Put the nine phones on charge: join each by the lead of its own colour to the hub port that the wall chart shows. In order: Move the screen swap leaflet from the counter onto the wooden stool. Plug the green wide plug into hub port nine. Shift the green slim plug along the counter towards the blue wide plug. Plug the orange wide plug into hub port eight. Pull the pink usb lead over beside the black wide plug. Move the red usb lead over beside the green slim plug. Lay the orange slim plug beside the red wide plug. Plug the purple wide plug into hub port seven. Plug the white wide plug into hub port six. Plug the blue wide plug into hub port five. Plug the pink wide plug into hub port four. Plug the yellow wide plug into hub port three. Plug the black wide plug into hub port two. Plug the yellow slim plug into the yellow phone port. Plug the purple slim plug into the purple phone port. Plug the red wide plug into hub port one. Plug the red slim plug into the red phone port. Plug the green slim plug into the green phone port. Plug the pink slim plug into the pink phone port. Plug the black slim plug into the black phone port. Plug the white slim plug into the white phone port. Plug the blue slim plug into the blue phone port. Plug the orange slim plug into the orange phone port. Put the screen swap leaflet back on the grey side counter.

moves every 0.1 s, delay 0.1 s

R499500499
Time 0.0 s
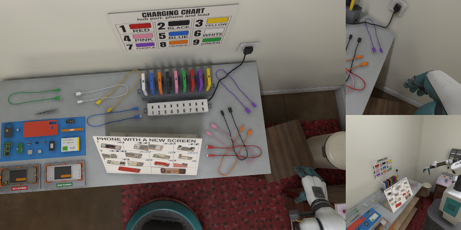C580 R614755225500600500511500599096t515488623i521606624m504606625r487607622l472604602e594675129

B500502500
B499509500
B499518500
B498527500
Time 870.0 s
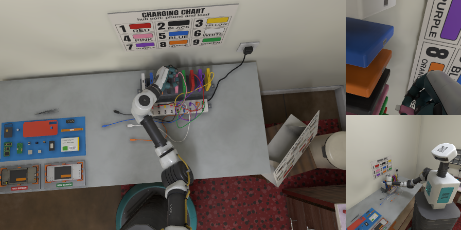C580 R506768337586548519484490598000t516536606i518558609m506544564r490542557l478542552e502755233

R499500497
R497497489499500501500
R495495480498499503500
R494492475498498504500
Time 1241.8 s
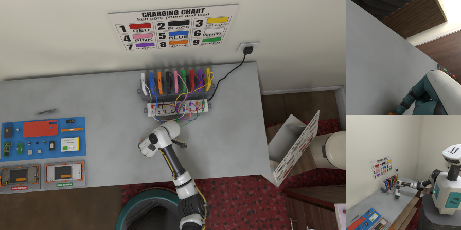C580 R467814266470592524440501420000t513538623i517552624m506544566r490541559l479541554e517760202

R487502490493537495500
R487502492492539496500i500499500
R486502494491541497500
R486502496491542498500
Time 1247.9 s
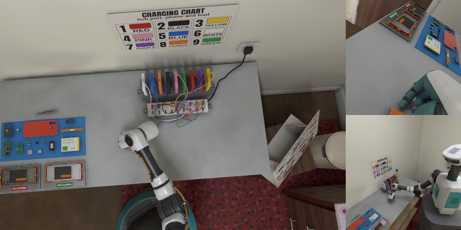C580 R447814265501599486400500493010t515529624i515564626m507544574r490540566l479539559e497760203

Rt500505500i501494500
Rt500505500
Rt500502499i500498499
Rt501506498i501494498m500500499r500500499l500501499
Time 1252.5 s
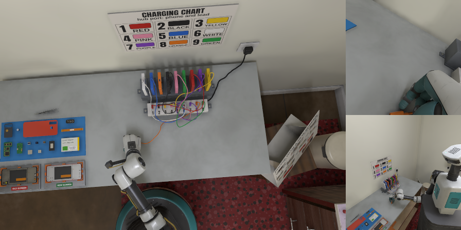C580 R444814268480598498490500599011t515528624i515565625m507543568r491540561l479539555e489773172

R500499500i500503500m499501504
R500497500500500501500t500501500i500499500m499500503r500500502l500500502
R502492501500498505500t500507499i501494499m500500499r499500500l501500500
R505490501499496509500t500508499i501493499m500500497r500500497l501500497
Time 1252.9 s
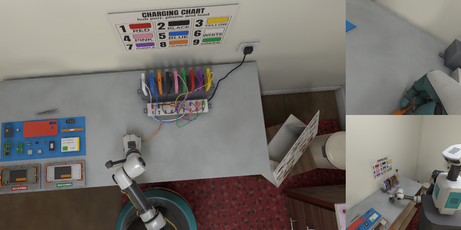C580 R444813268479598497490500599014t515526624i515567625m506543574r490540565l478539559e490773172

R509488502498495513500t500499500i500501500m500500501r500500501l500500501
R510489503497494515500t500502500i500499500m500500501r500500501l500500501
R506493502498496510500t500498501i500502501m500500503r500500503l500500502
R502497500t500504500i500496500m500500499r500501499l500500499
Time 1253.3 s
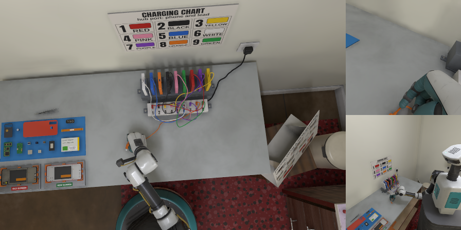C580 R447808269462592493482500598008t515530624i516564624m506543573r490540565l479539559e501773175

R499500499t500505499i500495499m500500497r500500497l501500497
Rt500498500i499501500m500500501r500500501l500500501
Rt500496501
Rm500500502r500500502l500500502
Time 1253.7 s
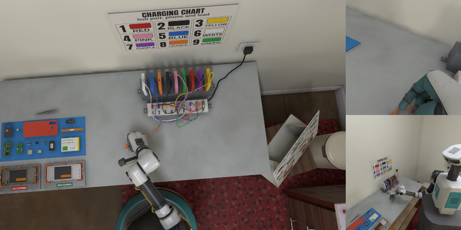C580 R447808269461592492482500598006t515532623i515563624m506543573r490540565l479539558e504773176

Ri500501501m500500501r500500501
hold
hold
R499491499
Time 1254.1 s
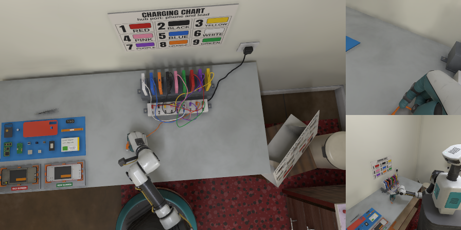C580 R447808269461592492482500598010t515529625i515565626m507543574r490540566l479539559e504773176

R499481498500499500500
R496477495499495500500
R492479491497489499500
R484482488494482498500
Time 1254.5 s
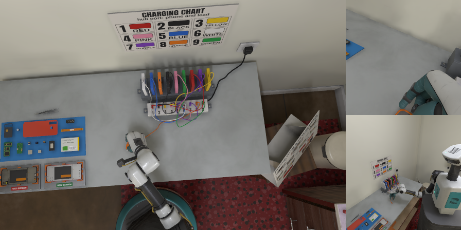C580 R446800267461592489477502597010t515529625i515565626m507543574r490540566l479539559e504772177

R477486488492476498500
R473488492491472499500
R473488496490471499500
R476488498491474499500
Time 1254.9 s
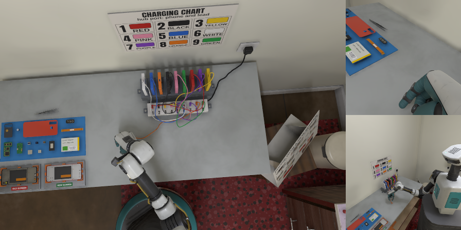C580 R437794263471590467445513583010t515529625i515565626m507543574r490540566l479539559e500769187

R481490498493478500500
R486493498495484500500
R491496498497489500500
R495498498498495500500
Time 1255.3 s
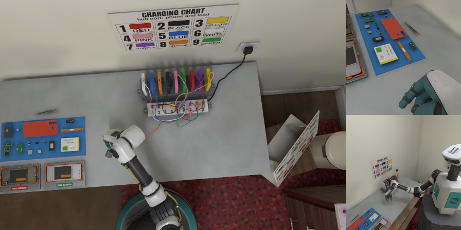C580 R430790262484586452424520562010t515529625i515565626m507543574r490540566l479539559e490762199

R498500499
R500501499500500500500
hold
hold
B500494502
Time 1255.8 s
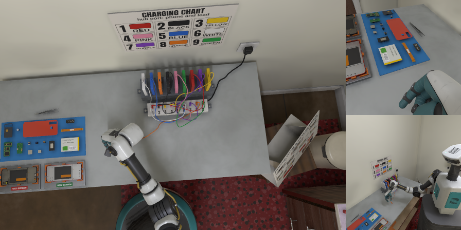C580 R430790261485585450422521559010t515529625i515565626m507543574r490540566l479539559e489761201

B500483506
B500472510
B500463513
B501458515
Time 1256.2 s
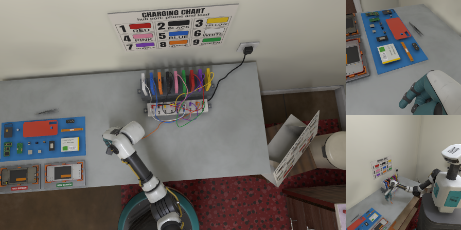C580 R432790264486586450421521558010t515529625i515565626m507543574r490540566l479539559e493761205

B501455516
B501457515
B500463514
B500471511
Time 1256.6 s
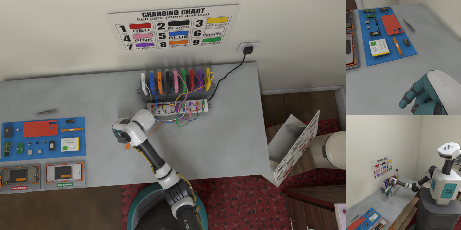C580 R444790275488585449418521554010t515529625i515565626m507543574r490540566l479539559e507761220

B500481507
hold
hold
R498500498
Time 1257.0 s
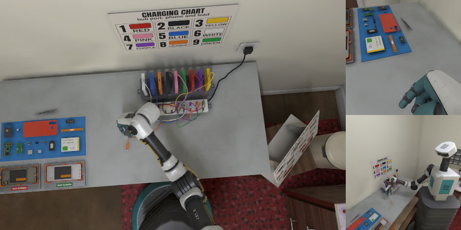C580 R447790279489585449417521552010t515529625i515565626m507543574r490540566l479539559e510761223

hold
hold
hold
hold
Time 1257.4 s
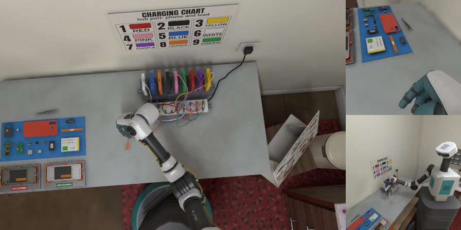C580 R446790278489585449417521552010t515529625i515565626m507543574r490540566l479539559e510761223

hold
R499504498500496502500
R499508497500491505500
R499513495500486508500
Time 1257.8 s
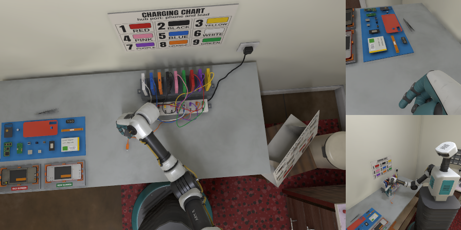C580 R446791278490585449415519549010t515529625i515565626m507543574r490540566l479539559e510761223

R499517494500482511500
R499519498498481512500
R500519503496481511500
R499519501495486509500
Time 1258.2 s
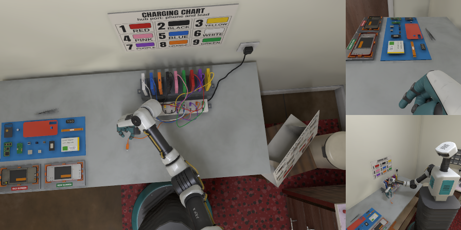C580 R446798277490583444404506526010t515529625i515565626m507543574r490540566l479539559e511758227

R499521494496492506500
R499520489498496503500
R498517487
R498511490
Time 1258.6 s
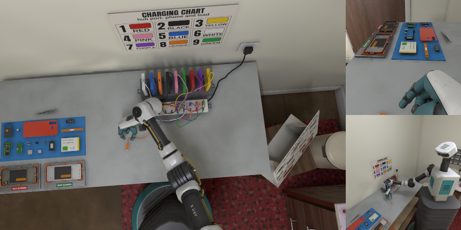C580 R445805275491579439401499514010t515529625i515565626m507543574r490540566l479539559e507753232

R499506495500500499500
hold
hold
R500501498500500499500t500501500i500499500
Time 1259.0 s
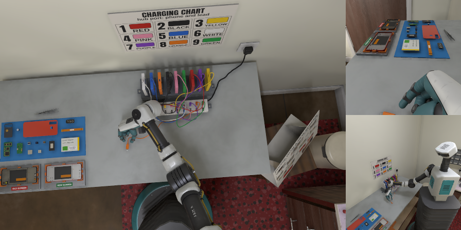C580 R445807273492579439401500514010t515529625i515565626m507543574r490540566l479539559e506754231

R497504494499499493500
R493507490499498487500
R491508488499498485500
R493508489499498486500
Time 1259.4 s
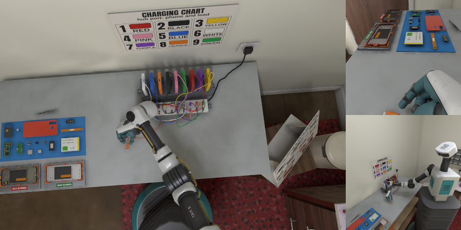C580 R443810270504578438402515512009t515530625i515564626m507543574r490540566l479539559e500752230

R496510493499498489500
R497511497499499493500t500502499i500497499
R499509499t501506498i501493498m500500499r500500499l500500499
Rt500505500i500495500m500501500r499500500l501500500
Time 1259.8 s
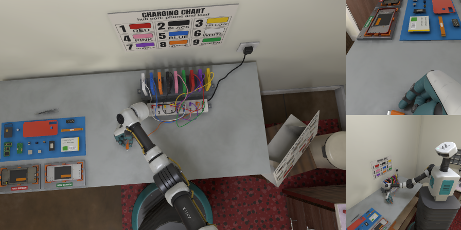C580 R443813268514576436404526510007t515531624i515563625m507543574r490540566l479539559e495749231

R500503499t500502501
Rt499501501i500498501l500500501
Rt500503500i501495500
Rt500505500i501495500
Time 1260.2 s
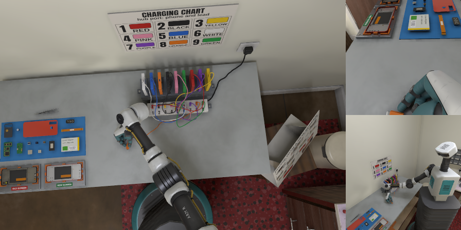C580 R443814268514576436404526510001t515534624i516558626m507544574r490540566l479539560e494748231

Rt500505500i501495500r501500500
R500501499t500501499i500498499
Rt500505498i501494497m500500498r500501498l501500498
Ri501493497m500500497r500500497
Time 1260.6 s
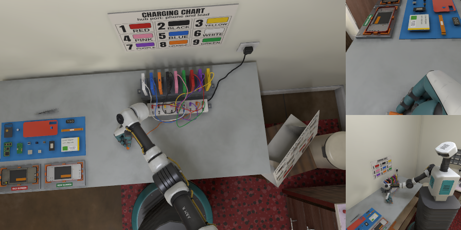C580 R443814268514576437404525510000t515537624i516555626m507544574r490540566l479539560e494748231

Rt500506498m500500497r500500497l501500497
Rt500506498m500500497r500500497
Rm500500497r500500497l500500497
Rt500504499i500498500m500500497r500500497
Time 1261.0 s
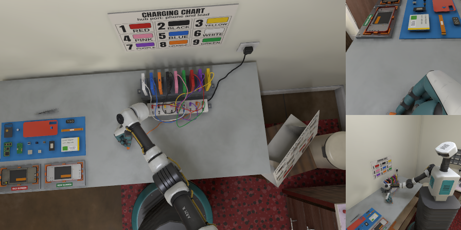C580 R443814268514576437404526510000t516538624i517552625m507544570r490540563l479539557e494748231

R500502499m500500497l500501498
R501502499501500503500i500497499r500501498
R502502499501500507500t500504499i501495498l500501499
R504502499501500510500t500506498i501494497m500500498l500501499
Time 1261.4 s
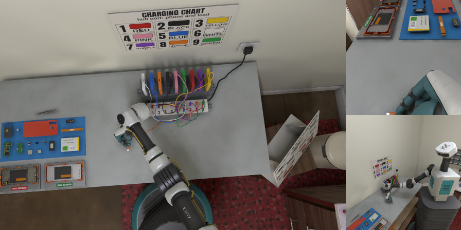C580 R443814268510577437403521510000t516539624i516553625m507544567r490541560l479540554e496750231

R504502499501500512500t500507498i501493498r499501498l500501498
R504503499501500512500t500508497i501492497m500500497
R504503499501500512500t500509497i502491497m500501498r500501498l500501498
R504503499501500510500i502490496m500501498r500501498
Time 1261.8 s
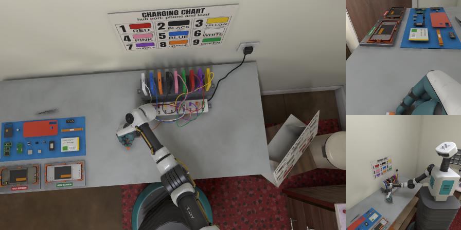C580 R443814268499579438401506510000t516539624i517553625m507544564r490541558l478541552e501753230

R504504498501500508500t499510496
Rr500501499
hold
hold
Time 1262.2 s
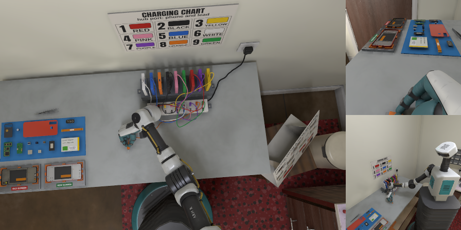C580 R444814268491579439401497510000t517539624i517552625m507545563r490542556l478542551e505755229

R500502499499501494500t499505498i500495498
R499499500499501489500t500501500i500501500
R498496501499500487500t500498500i500502500
R498494502499500488500t501496500i500504500
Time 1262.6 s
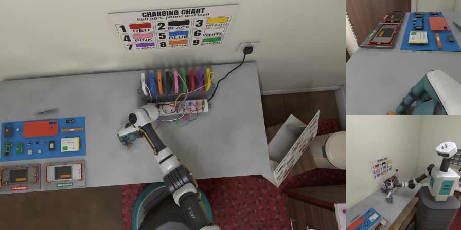C580 R444813268498579438401507511000t516539624i517553625m507545563r490543556l478542551e503754229

R498495501499500493500t500493500i499508500m500500502r500499502l500499501
Ri499508501m500499506r500500504l501498505
Rt499496501m500499504r500499504l500499503
Rt499498501i499503500m500499507r500498507l501497504
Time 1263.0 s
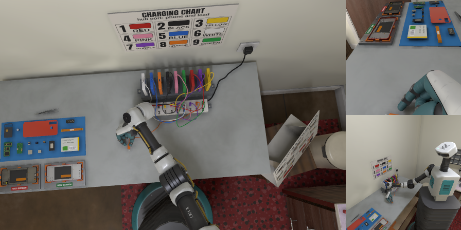C580 R444811269505578437402515511005t516532624i516561625m507544567r490542559l478540554e500752230

Rl501498503
Rm499500505r500499505
Rl500500502
Rm500500502
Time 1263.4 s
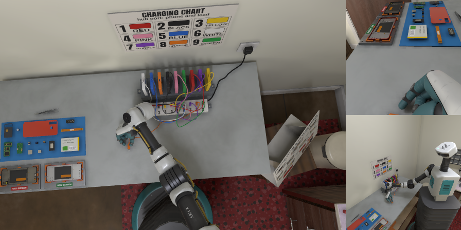C580 R444811269505578437402515511007t515531624i516563625m506544573r490540565l479538558e500752230

R500501499501499499500m500500501
R499503498500495494500l500501501
R497505496500490488500
R497504496500490489500
